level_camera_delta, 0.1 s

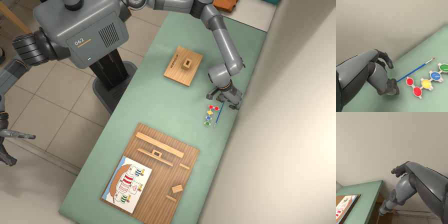R -575 743 43, 74 49 -46, -53 1 -85, 96, tips 17 -13 122, 29 106 124, 6 107 125, -18 107 121. L 297 845 270, 0 100 -1, -91 0 41, 18, tips 18 -22 108, 26 -69 109, 6 -43 75, -13 -40 67. Camera 1654, 1 97 26, 100 -1 0

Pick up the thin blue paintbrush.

R500500500 L499512500500500500497t500499500i500502500m500500500r500500500
